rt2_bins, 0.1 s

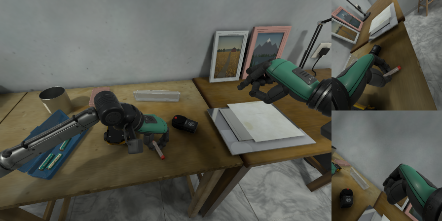R 526 -247 214, 62 33 -71, 62 33 71, 0, tips 21 44 80, 17 48 125, 6 43 75, -10 40 66, -22 39 60. L 500 -18 15, 1 0 -100, -41 91 0, 7, tips 15 -36 124, 23 -58 125, 6 -58 125, -10 -43 56, -22 -42 51. Base. Head -6 25. Camera 222 -9 417, 74 -9 -67, -10 -99 3

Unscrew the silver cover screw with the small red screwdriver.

0 128 128 128 128 128 128 255 128 128 128 128 128 128 128 128 128 128 128 128 128 128 128 128 128 128 128 128 128 238 128 135 130 128 125 129 128 125 129 128 128 128 128 128 128 128 128 128 128 128
